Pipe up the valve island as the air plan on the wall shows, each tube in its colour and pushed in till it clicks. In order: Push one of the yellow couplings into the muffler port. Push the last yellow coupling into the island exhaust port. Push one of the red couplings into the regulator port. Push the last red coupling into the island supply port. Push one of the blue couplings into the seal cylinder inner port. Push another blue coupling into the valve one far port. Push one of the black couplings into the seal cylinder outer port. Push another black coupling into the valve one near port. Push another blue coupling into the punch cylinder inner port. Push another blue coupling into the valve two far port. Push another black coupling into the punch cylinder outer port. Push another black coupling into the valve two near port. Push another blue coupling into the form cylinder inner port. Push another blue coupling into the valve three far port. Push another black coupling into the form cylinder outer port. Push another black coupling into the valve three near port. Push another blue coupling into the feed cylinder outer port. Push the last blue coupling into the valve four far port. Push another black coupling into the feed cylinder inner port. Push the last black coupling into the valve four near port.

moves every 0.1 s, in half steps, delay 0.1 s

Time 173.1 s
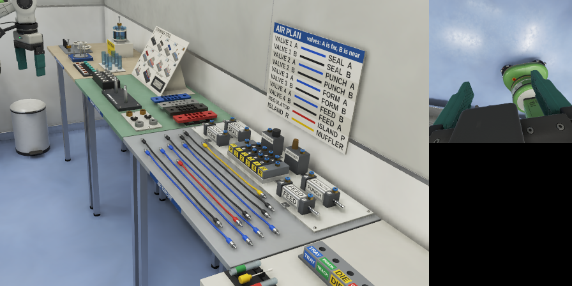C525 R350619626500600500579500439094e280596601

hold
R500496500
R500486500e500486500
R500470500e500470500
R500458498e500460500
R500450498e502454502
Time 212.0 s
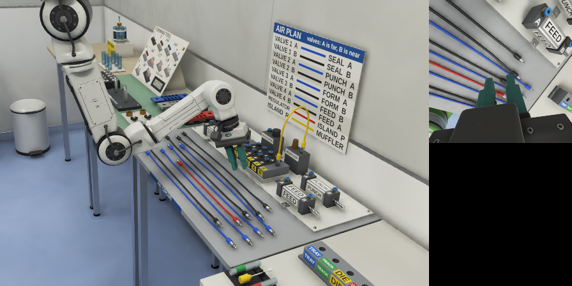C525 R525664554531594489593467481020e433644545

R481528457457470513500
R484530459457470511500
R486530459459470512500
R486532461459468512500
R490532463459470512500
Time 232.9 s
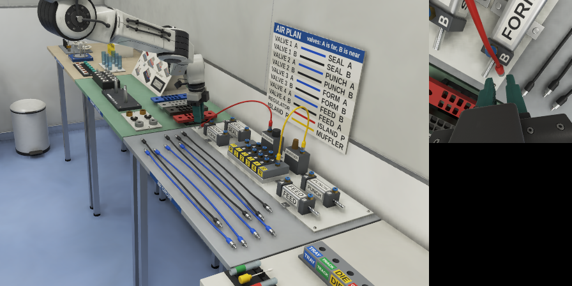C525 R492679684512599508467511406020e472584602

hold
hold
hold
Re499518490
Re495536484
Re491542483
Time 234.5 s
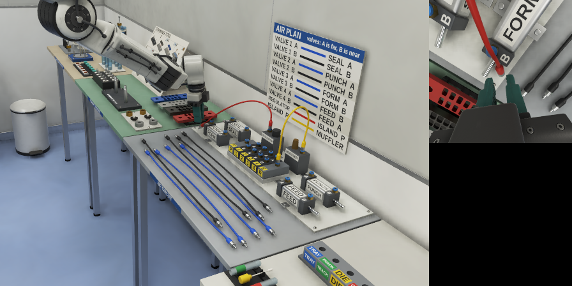C525 R492679684512599509468513406020e461606597

Re469518508
Re469516510
Re469514510
Re469512512
Re469508512
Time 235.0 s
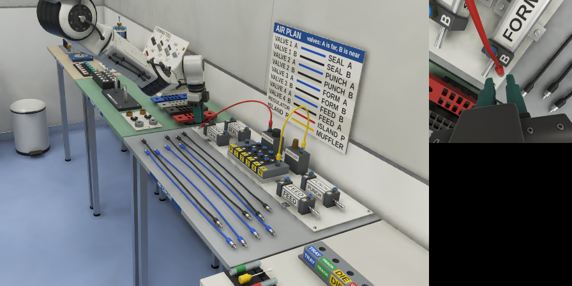C525 R492679683512599509468513406020e453610600

R498500500e471506514
Re473504512
hold
hold
hold
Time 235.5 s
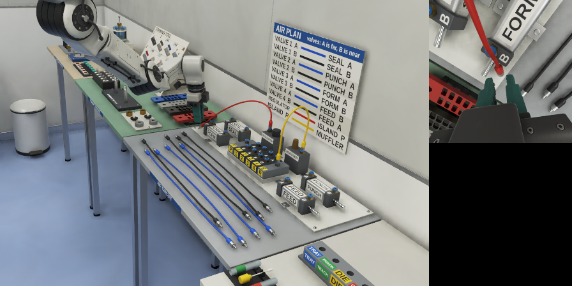C525 R492679683512599509468513406020e448611602

R502506500
R504512500
R506516500
R506518500
R506516500
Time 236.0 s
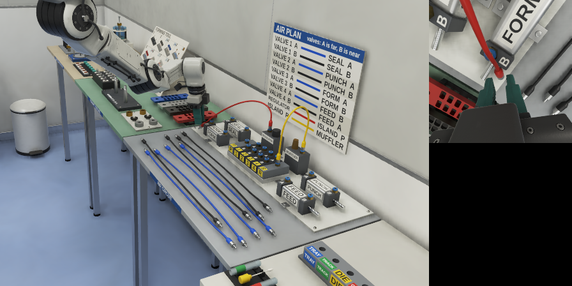C525 R493681683512599509468512406020e448610603

R504510500
R502504500
hold
hold
R500500500500500500480
hold
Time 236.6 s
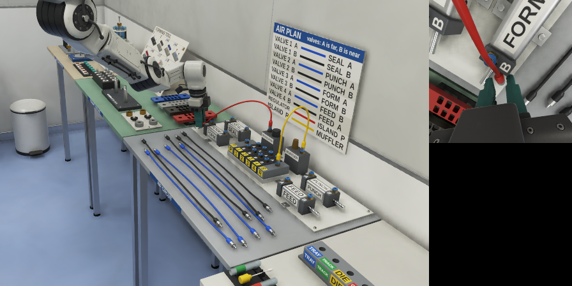C525 R494684683512599509468513406020e448609605

hold
hold
hold
hold
hold
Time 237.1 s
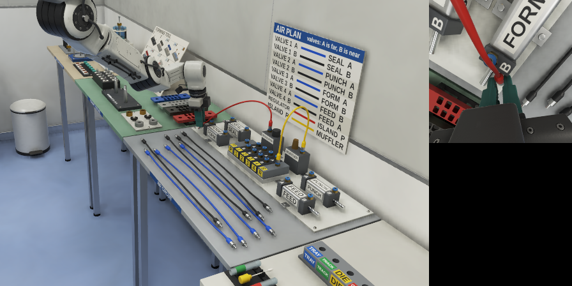C525 R494684683512599509468513406012e447609605

hold
R500476496500498498500
R502452492500494494500
R507430476499486488500e494544462
R515418455497480478500
R524426431496474470500
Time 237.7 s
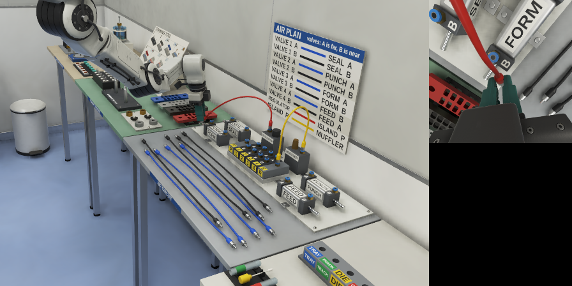C525 R495673680518598510476515404012e447618596

R529444414496468466500
R532464402496466464500
R532478396494466464500
R535490392494466464500
R539498390496464464500
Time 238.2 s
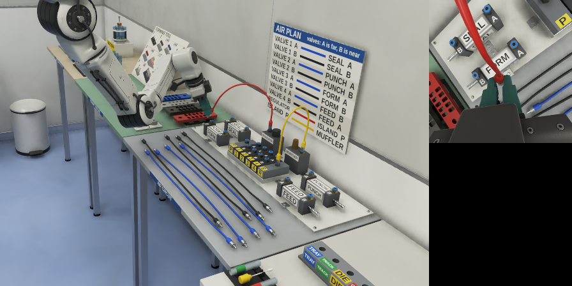C525 R502661656544588517509514401011e441636571

R549506391496464462500
R562510402496466462500
R584512431496470468500
R600514466498476474500
R598520498499484482500
